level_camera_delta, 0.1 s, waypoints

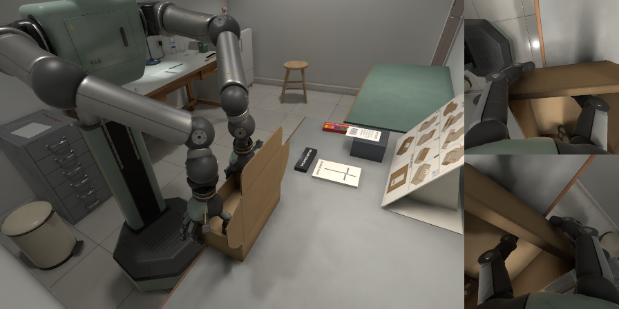R -118 582 450, -8 100 -1, -98 -8 -19, 100, tips 0 -49 147, 23 22 147, 0 70 147, -23 48 147. L -3 572 630, 0 100 7, 72 5 -69, 101, tips 0 50 145, 23 -19 146, 0 -69 146, -23 -47 147. Base. Camera 1388, -5 58 81, 100 9 0

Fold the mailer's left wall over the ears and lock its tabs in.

R492512499499500506484t500505497i500499500m500500500r500500499 L501501499500500500499t500500500i500500500m500500500r500499500 B500500500
